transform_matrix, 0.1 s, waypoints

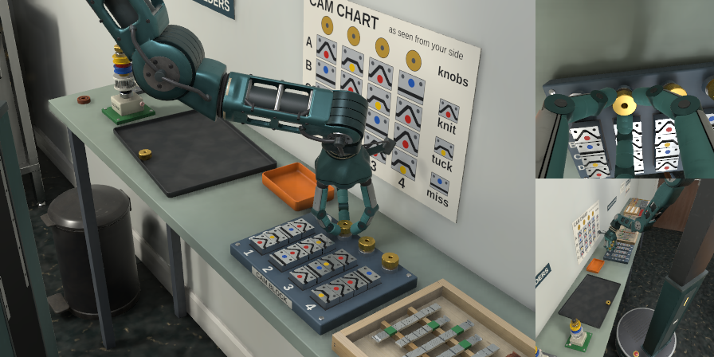R 513 48 49, 7 0 -100, 5 -100 1, 20, tips 0 -19 152, 16 9 152, -16 9 151. Base. Camera 462 -976 729, -7 86 -50, 100 7 -1
matrix: 0.996 0.050 0.073 0.513 0.050 -0.999 -0.003 0.048 0.073 0.006 -0.997 0.049; gripper: 0.020; thumb: 0.000 -0.019 0.152; index: 0.016 0.009 0.152; middle: -0.016 0.009 0.151
base: 0.000 0.000 0.000

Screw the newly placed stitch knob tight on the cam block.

matrix: 0.766 -0.643 0.021 0.513 -0.643 -0.766 -0.002 0.047 0.017 -0.012 -1.000 0.051; gripper: 0.005; thumb: 0.000 -0.006 0.146; index: -0.003 -0.002 0.141; middle: 0.001 0.000 0.142
